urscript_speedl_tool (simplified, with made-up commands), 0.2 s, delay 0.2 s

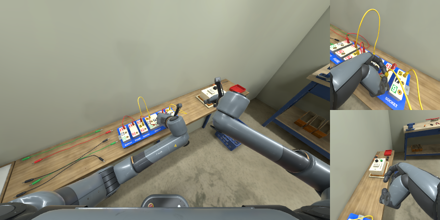R 226 390 419, -41 70 58, 89 16 43, 7, tips 17 30 107, 25 63 109, 6 44 75, -13 40 66. L 12 545 439, 30 70 65, 95 -16 -26, 0, tips 17 -36 108, 25 -56 110, 6 -45 64, -14 -44 56. Base. Head 0 48. Camera 623, 0 74 67, 100 0 0

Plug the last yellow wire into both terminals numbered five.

right: speedl(in_tool([0.000, 0.000, 0.000, 0.00, 0.00, 0.00]), a=5)
right: rq_move(235)
right: set_thumb([0.000, 0.000, 0.000])
right: set_index([0.000, 0.000, 0.000])
right: set_middle([0.000, 0.000, 0.000])
right: set_ring([0.000, 0.000, 0.000])
left: speedl(in_tool([0.000, 0.000, 0.000, 0.00, 0.00, 0.00]), a=5)
left: rq_move(255)
left: set_thumb([-0.006, 0.035, 0.025])
left: set_index([0.000, -0.030, 0.030])
left: set_middle([0.000, 0.000, -0.005])
left: set_ring([0.000, 0.000, 0.000])
set_base([0.000, 0.000, 0.00])
set_head([0.00, 0.00])
